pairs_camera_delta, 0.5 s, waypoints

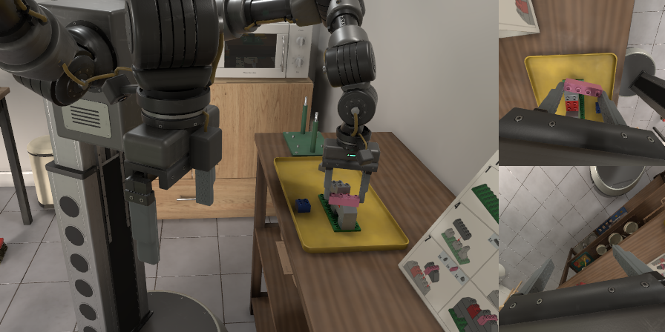R -78 60 493, -4 89 46, 38 -41 83, 110. L 206 62 963, -3 89 46, -99 -10 13, 63. Base. Camera 603, 4 -89 -46

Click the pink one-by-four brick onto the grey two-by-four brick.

R: position x=+1 y=-1 z=+1 rotation rx=-0.1 ry=+0.0 rz=+0.0 | L: position x=+13 y=-54 z=+86 rotation rx=+0.2 ry=-12.0 rz=-5.8 grip=-10 | base forward=+0 left=+0 turn_left=+0.0
